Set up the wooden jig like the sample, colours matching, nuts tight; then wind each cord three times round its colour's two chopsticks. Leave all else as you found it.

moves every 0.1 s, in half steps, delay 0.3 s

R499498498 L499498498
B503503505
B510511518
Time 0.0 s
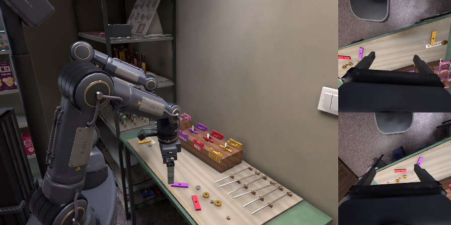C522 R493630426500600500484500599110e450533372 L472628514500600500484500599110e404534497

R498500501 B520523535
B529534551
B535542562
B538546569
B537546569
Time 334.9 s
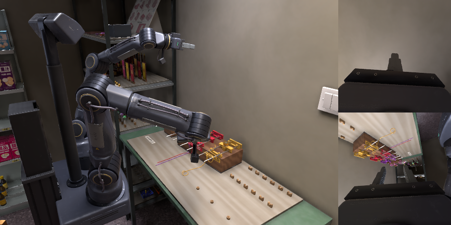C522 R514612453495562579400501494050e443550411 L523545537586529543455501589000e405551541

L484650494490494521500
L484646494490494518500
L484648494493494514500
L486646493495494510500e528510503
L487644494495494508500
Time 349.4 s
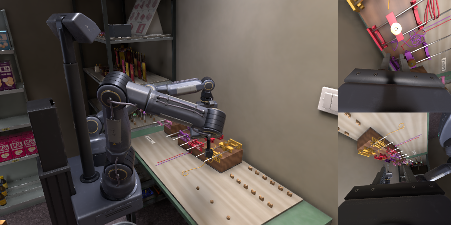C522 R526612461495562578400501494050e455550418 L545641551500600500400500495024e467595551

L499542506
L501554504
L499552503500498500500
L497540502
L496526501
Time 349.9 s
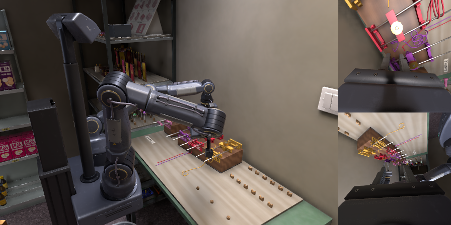C522 R526612461495562579400501494050e455550418 L545647552500600500400500495024e467596554

L497518499
L497512499
hold
hold
L497500502
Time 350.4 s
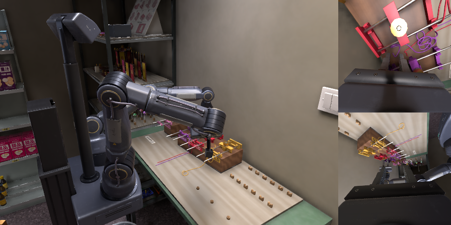C522 R526612461495562579400501494050e455550418 L545656552500600500400500494024e467597556

L497500502499500498476
hold
L497500502500500500500
hold
L498500501
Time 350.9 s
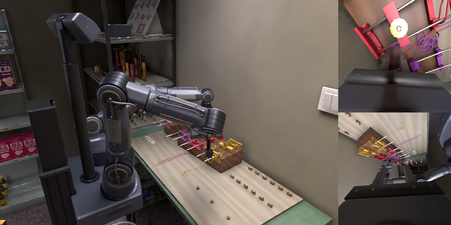C522 R526612461495562579400501494050e455550418 L545657552500600500400500494024e466597557

hold
hold
hold
hold
hold
L497490499
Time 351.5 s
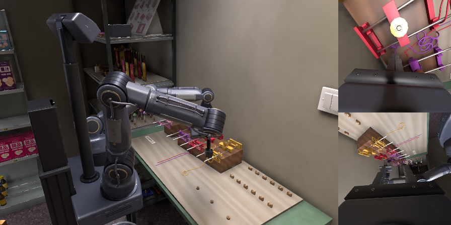C522 R526612461495562579400501494050e455550418 L545657552500600500400500494000e467597557

L497478502
L495460503
L493448504502502499500
L487442499504506499500
L481442493509512499500
L472436487515522497500
L466430481521528496500
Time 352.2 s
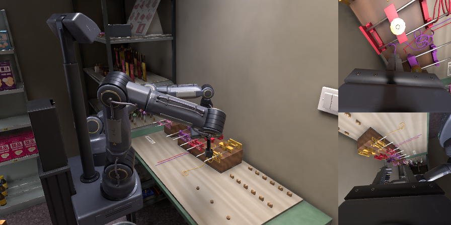C522 R526612461495562579400501494050e455550418 L544647553500600501400500496000e466594555

L465430480522528497500e467446493
L470444484519524500500
L479462490513516501500
L484474494507510500500
L491488497503504501500
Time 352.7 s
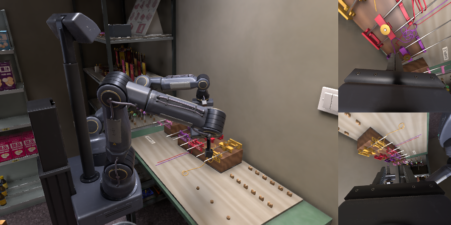C522 R526611460495562579400501494050e455550418 L538632549504599515401501515000e458581553

L496494501502502499500
hold
hold
hold
hold
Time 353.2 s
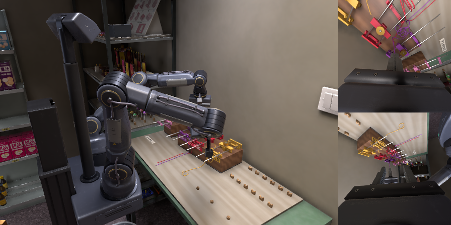C522 R526612461495562579400501494050e455550418 L536628547505598521403500522000e456578552

hold
L494486499501504497500
L492468495506508494500
L487438492513514487500
L483412489520520482500
L481386489524526477500
L480372487530530476500
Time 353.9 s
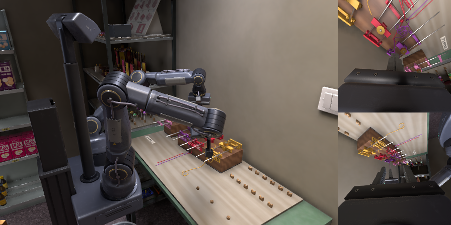C522 R526612461495562579400501494050e455550418 L534620546512596526404504529000e453574552

L479368485532530476500e441450483
L477364484535528477500e446458483
L477366486536526479500
L477366486536526479500
L477364484538524478500
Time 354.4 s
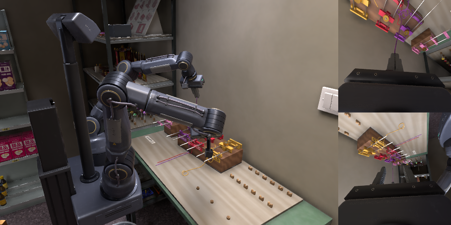C522 R526612461495562579400501494050e455549418 L530590543537583542415511552000e438560548

L477362484538522478500
L480364487535522477500
L481362489532520476500
L482360490529520474500
L485358488526520471500e480492491
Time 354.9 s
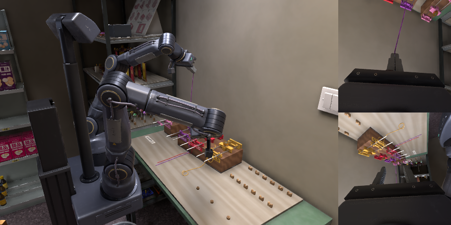C522 R526612461495562579400501494050e455550418 L525556539561558555431505572000e427553542

L486362490523518469500
L487360492520518468500
L486358493521516467500
L486360493521516467500
L487378492520512472500
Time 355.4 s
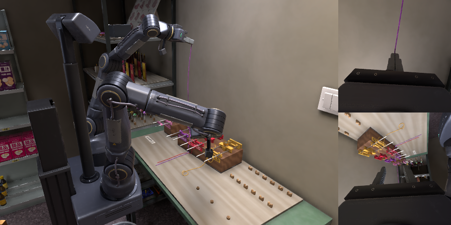C522 R526612461495562578400501494050e455550418 L522520536580528553444503583000e422551538

L488400493516510477500
L491442494511508483500
L493478497
L494524499500502500500
L497566499495500508500
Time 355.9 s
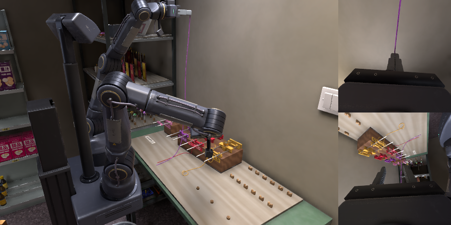C522 R526612461495562579400501494050e455550418 L519493534588502547453500588000e423550533

L497602502493498514500
L494624502489498519500e461496550
L494638499486498523500
L494642499486498523500
L496642501486496523500
